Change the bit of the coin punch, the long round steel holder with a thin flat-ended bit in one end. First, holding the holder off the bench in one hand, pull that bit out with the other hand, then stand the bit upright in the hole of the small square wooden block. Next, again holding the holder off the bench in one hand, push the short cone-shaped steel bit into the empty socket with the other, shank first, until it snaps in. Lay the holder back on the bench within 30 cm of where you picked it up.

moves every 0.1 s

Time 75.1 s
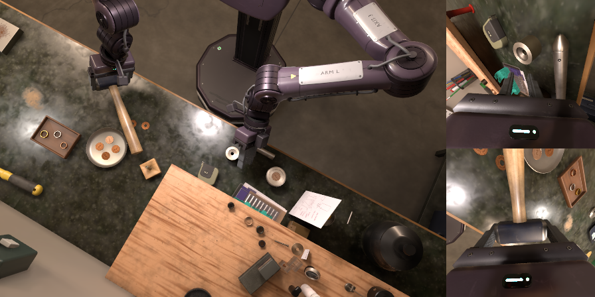C579 R414722342464591480419459458095e412627417 L519725280483567428568561541029e599646321

R494506490501493502500
R500502494
hold
R502495501499500500500
hold
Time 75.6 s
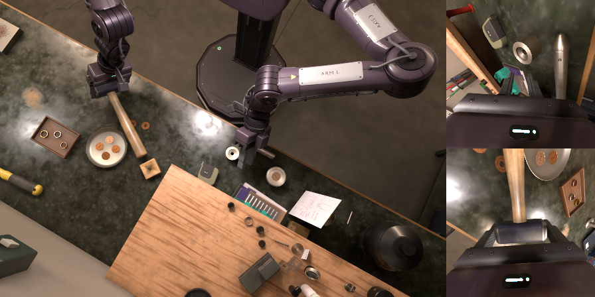C579 R412725338464591479423458452095e411630415 L519725280483567428568561541029e599646321

hold
hold
L501500500
R502496501 L502500500
hold
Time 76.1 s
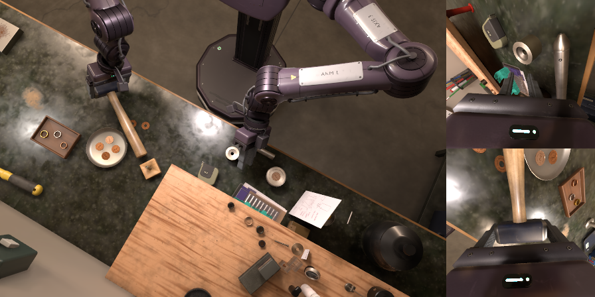C579 R412725338464591479423458452095e411630415 L519725280483567428568561541029e599646321

R502495501
hold
R501496501
R503496499499500500500
R508496495
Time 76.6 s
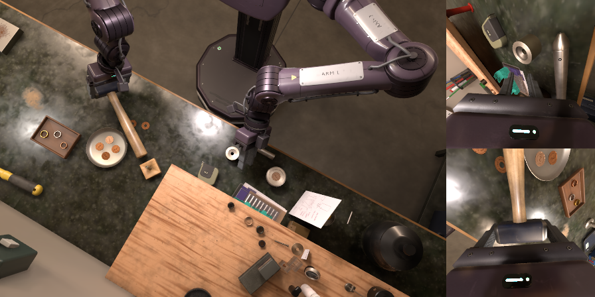C579 R413725338464591479423458452095e411630414 L519725280483567428568561541029e599646321

R510496492
R510497491499500500500
R508496492
R507496492
R507496490
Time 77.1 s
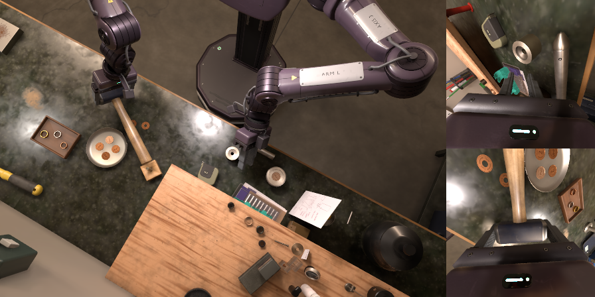C579 R417725333464591479423458452095e414630409 L519726280483567428568561541029e599646321

R509496486
R511496484
R512496484
R511495484
R510495485
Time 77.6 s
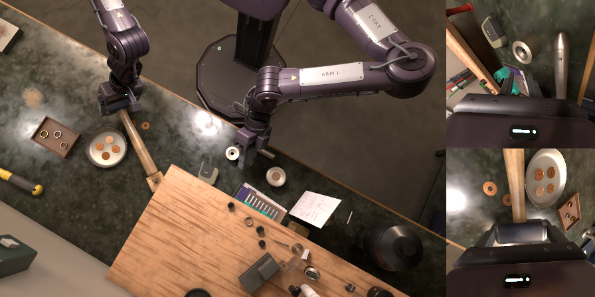C579 R422725323464591479423458452095e419631400 L519726279483567428568561541029e599646321

R508496490
hold
hold
L500498502
hold
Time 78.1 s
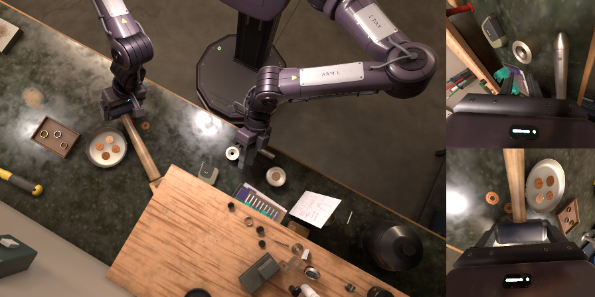C579 R424725320464591479423458452095e421632397 L519725280483567428568561541029e599646321

hold
R505496494
R509496487
R511496484
R511496484
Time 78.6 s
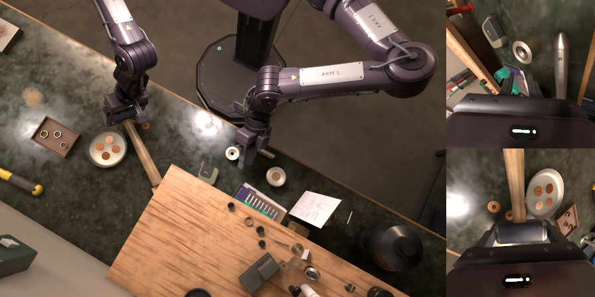C579 R426725315464591479423458452095e424633393 L519725279483567428568561541029e599646321

R511496484
R512496484
R513496483498500500500
R514496483
R514496483
